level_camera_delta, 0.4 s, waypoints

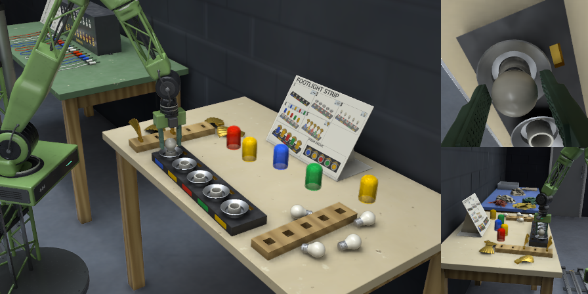R -184 883 1796, 0 100 0, 91 0 42, 55. Base. Camera 959, 0 44 90, 100 0 0

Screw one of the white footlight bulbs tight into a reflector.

R500500500500501499486 B500500500
